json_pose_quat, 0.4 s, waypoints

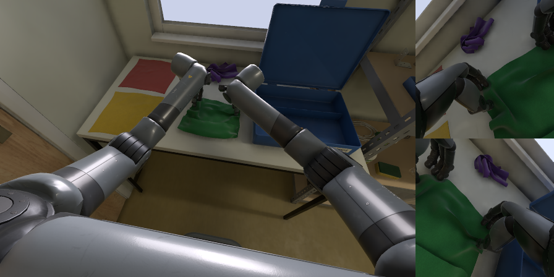R 677 -17 820, -19 -1 -98, 98 6 -19, 34, tips 16 21 123, 26 71 124, 6 72 124, -15 72 121. L 699 167 821, -21 2 -98, -98 6 21, 34, tips 17 -21 124, 26 -71 124, 6 -72 124, -15 -72 121. Base. Head 10 56. Camera 119 12 1396, 55 10 -83, 17 -99 0
{"right": {"position": [0.677, -0.017, 0.820], "rotation": [0.067, -0.681, -0.726, 0.069], "gripper": 0.034, "thumb": [0.016, 0.021, 0.123], "index": [0.026, 0.071, 0.124], "middle": [0.006, 0.072, 0.124], "ring": [-0.015, 0.072, 0.121]}, "left": {"position": [0.699, 0.167, 0.821], "rotation": [0.071, 0.679, -0.726, -0.079], "gripper": 0.034, "thumb": [0.017, -0.021, 0.124], "index": [0.026, -0.071, 0.124], "middle": [0.006, -0.072, 0.124], "ring": [-0.015, -0.072, 0.121]}, "base": [0.000, 0.000, 0.000], "head": [0.173, 0.978]}

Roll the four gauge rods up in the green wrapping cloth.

{"right": {"position": [0.681, -0.018, 0.816], "rotation": [0.065, -0.681, -0.726, 0.069], "gripper": 0.036, "thumb": [0.017, 0.021, 0.123], "index": [0.026, 0.072, 0.125], "middle": [0.006, 0.072, 0.125]}, "left": {"position": [0.701, 0.167, 0.819], "rotation": [0.071, 0.679, -0.726, -0.080], "gripper": 0.035, "index": [0.026, -0.073, 0.125], "middle": [0.006, -0.072, 0.125]}, "base": [0.000, 0.000, -0.001], "head": [0.165, 0.982]}
